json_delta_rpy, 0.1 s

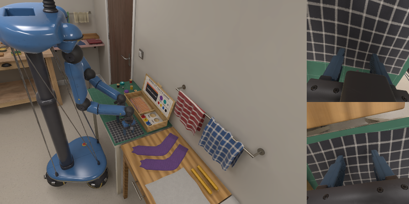R 372 -365 29, 0 0 -100, -100 1 0, 56. L 376 -207 30, 0 0 -100, -100 1 0, 56. Base. Camera -56 -1277 1108, 45 66 -60, 86 -50 10

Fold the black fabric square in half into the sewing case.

{"right": {"position": {"x": 0.0, "y": 0.7, "z": -5.1}}, "left": {"position": {"x": 0.6, "y": 0.0, "z": -4.0}}}
